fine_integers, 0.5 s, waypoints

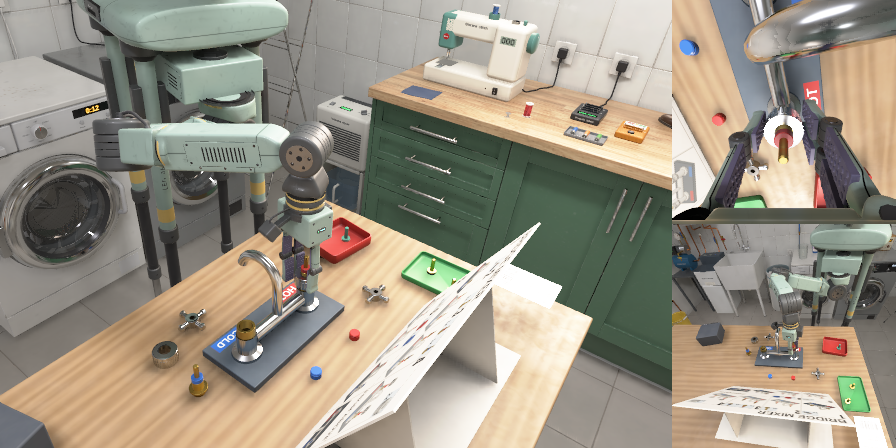R 710 -101 87, 1 -1 -100, -99 -10 -1, 39. Base. Camera 1291 -498 681, -65 52 -56, 59 80 6
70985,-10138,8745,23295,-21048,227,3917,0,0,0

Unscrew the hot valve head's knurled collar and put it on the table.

71586,-9665,8870,30924,-5159,81,3381,-11,-11,-1
